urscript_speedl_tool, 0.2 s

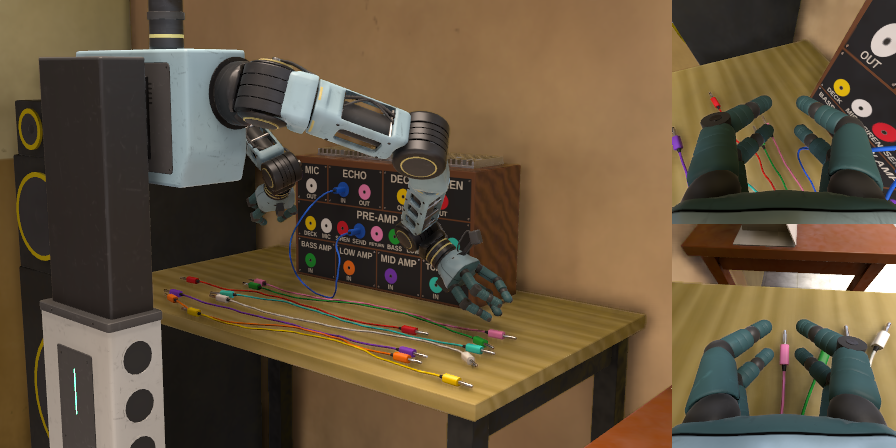R 305 448 1603, 65 58 -49, -60 0 -80, 24, tips 18 -20 131, 19 20 131, -19 20 132, -19 -20 131. L -151 327 1968, -17 53 83, 95 -13 28, 24, tips 19 20 131, 19 -20 131, -19 -20 131, -19 20 131. Base. Camera 511, 0 18 98, 100 0 0

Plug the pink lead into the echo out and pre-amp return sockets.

speedl(in_tool([0.000, 0.000, 0.000, 0.00, 0.00, 0.00]), a=5) # right
rq_move(199) # right
set_thumb([0.000, 0.000, 0.000]) # right
set_index([0.000, 0.000, 0.000]) # right
set_middle([0.000, 0.000, 0.000]) # right
set_ring([0.000, 0.000, 0.000]) # right
speedl(in_tool([-0.052, -0.073, 0.101, 0.57, 0.00, -0.42]), a=5) # left
rq_move(199) # left
set_thumb([0.000, 0.000, 0.000]) # left
set_index([0.000, 0.000, 0.000]) # left
set_middle([0.000, 0.000, 0.000]) # left
set_ring([0.000, 0.000, 0.000]) # left
set_base([0.000, 0.000, 0.00])
